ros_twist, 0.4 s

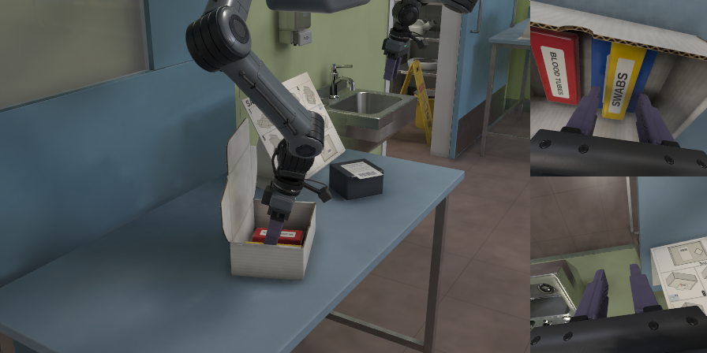R 3 -518 1108, 19 0 -98, 0 100 0, 32. L -68 355 913, 24 9 -97, -36 93 0, 49. Base. Camera -749 1450 1574, 50 -78 -37, -85 -53 -2

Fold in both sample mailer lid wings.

right_twist: {linear: {x: -0.001, y: 0.000, z: 0.100}, angular: {x: 0.00, y: 0.00, z: 0.00}}
right_gripper: {position: 0.032}
left_twist: {linear: {x: 0.000, y: -0.001, z: 0.101}, angular: {x: 0.00, y: 0.00, z: 0.00}}
left_gripper: {position: 0.049}
cmd_vel: {linear: {x: 0.000, y: 0.000}, angular: {z: 0.000}}
